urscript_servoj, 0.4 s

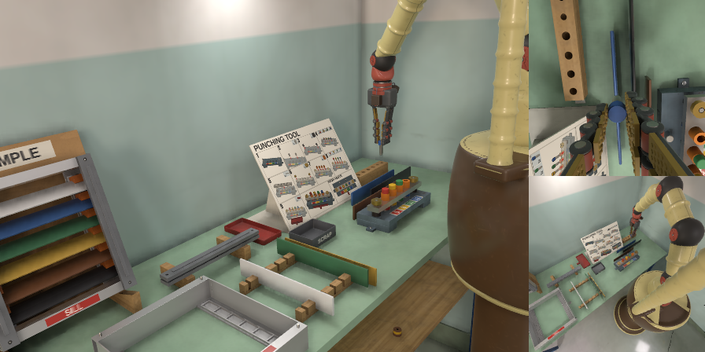R joints 8 34 33 72 0 40 -119, 680 -92 1017, 1 0 -100, -94 -34 -1, 20. Torso joints 416. Base. Camera -640 997 1483, 86 -40 -33, -44 -89 -7
servoj([0.1437, 0.5877, 0.5754, 1.2645, 0.0045, 0.7026, -2.0694])
rq_move(216)
set_torso([0.416])
set_base([0.000, 0.000, 0.0000])

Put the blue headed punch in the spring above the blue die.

servoj([0.1287, 0.3737, 0.6911, 1.5210, 0.0065, 0.5560, -2.0571])
rq_move(254)
set_base([0.000, 0.000, -0.0001])
